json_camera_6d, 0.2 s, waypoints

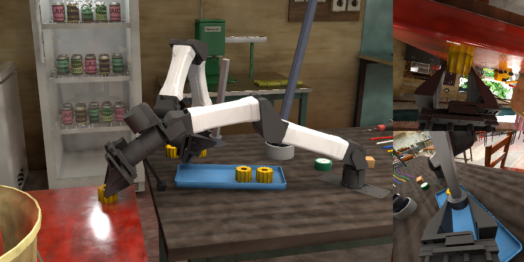R 57 25 1302, 87 34 -36, -47 30 -83, 37. L -229 153 1151, -82 57 -1, 21 29 -93, 49. Camera 509, 0 -96 -29
{"right": {"position": [0.057, 0.025, 1.302], "rotation": [0.172, -0.890, -0.423, -0.467, 0.305, -0.830], "gripper": 0.037}, "left": {"position": [-0.229, 0.153, 1.151], "rotation": [0.527, 0.768, 0.364, 0.215, 0.295, -0.931], "gripper": 0.049}}

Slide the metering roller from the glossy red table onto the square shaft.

{"right": {"position": [0.057, 0.026, 1.302], "rotation": [0.172, -0.890, -0.423, -0.467, 0.305, -0.830], "gripper": 0.027}, "left": {"position": [-0.215, 0.139, 1.149], "rotation": [0.548, 0.752, 0.367, 0.220, 0.294, -0.930], "gripper": 0.046}}
